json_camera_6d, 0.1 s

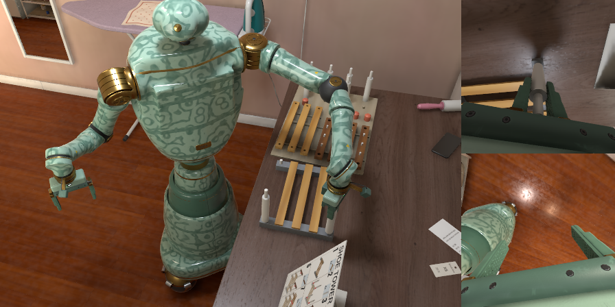R -540 166 1556, 3 72 70, -92 30 -27, 110. L 335 193 1457, 3 72 70, -57 59 -58, 25. Base. Camera 1305, -3 -72 -70
{"right": {"position": [-0.540, 0.166, 1.556], "rotation": [0.399, 0.630, -0.666, -0.916, 0.299, -0.266], "gripper": 0.110}, "left": {"position": [0.335, 0.193, 1.457], "rotation": [0.820, 0.377, -0.430, -0.571, 0.585, -0.576], "gripper": 0.025}, "base": [0.000, 0.000, 0.000]}

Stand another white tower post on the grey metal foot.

{"right": {"position": [-0.540, 0.166, 1.556], "rotation": [0.399, 0.630, -0.667, -0.916, 0.299, -0.266], "gripper": 0.110}, "left": {"position": [0.335, 0.196, 1.461], "rotation": [0.820, 0.377, -0.430, -0.571, 0.585, -0.576], "gripper": 0.000}, "base": [0.000, 0.000, 0.000]}
